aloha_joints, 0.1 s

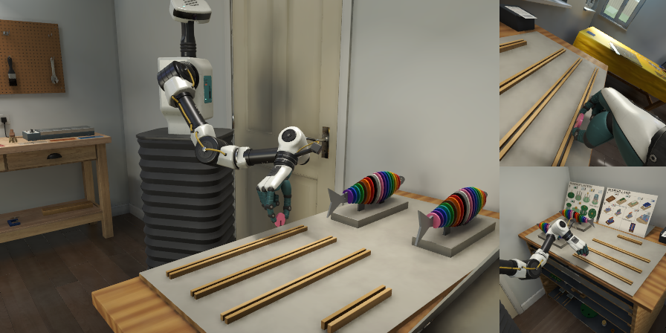R joints 33 22 65 -22 -103 111, 473 -538 78, 17 -15 -97, -56 -83 3, 17, tips 15 24 124, 15 70 126, 6 43 68, -10 41 60, -21 40 54. Torso joints 414. Base. Camera 653 -1526 439, -25 94 -22, 97 26 -1
[0.571, 0.390, 1.138, -0.388, -1.790, 1.934, 0.18, 0.015, 0.024, 0.124, 0.015, 0.070, 0.126, 0.006, 0.043, 0.068, -0.010, 0.041, 0.060, -0.021, 0.040, 0.054, 0.414, 0.000, 0.000, 0.000]

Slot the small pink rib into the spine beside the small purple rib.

[0.571, 0.379, 1.265, -0.398, -1.791, 1.750, 0.03, 0.016, 0.036, 0.122, 0.017, 0.058, 0.122, 0.006, 0.043, 0.066, -0.010, 0.041, 0.059, -0.021, 0.041, 0.053, 0.414, 0.000, 0.000, 0.000]
